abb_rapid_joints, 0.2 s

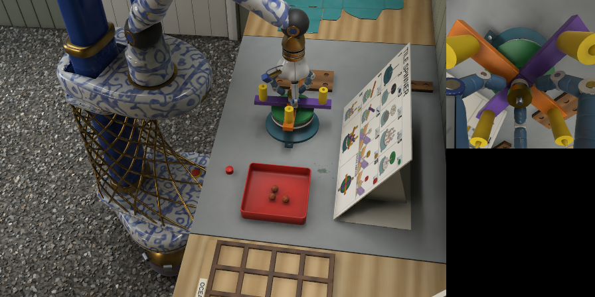R joints 18 29 28 99 -16 57 -104, 527 26 111, -1 -1 -100, -50 87 -1, 44, tips 0 -30 133, 26 15 133, -26 14 132. Torso joints 496. Base. Camera 983 -1106 1228, -36 58 -73, 89 46 -7
MoveAbsJ [17.5,29.2,27.7,98.6,-16.4,56.6,-103.5], vmax, fine, tool0;
g_MoveTo 43.6;
Set_thumb [0.0,-29.8,132.7];
Set_index [25.7,14.8,132.6];
Set_middle [-26.2,14.5,132.1];
Set_torso [495.8];
Set_base [0.0,0.0,0.0];

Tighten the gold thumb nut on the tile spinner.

MoveAbsJ [21.9,30.5,33.6,98.6,-20.0,57.3,-127.2], vmax, fine, tool0;
g_MoveTo 43.9;
Set_thumb [0.0,-30.0,132.2];
Set_index [25.3,14.4,132.0];
Set_middle [-26.8,14.8,132.4];
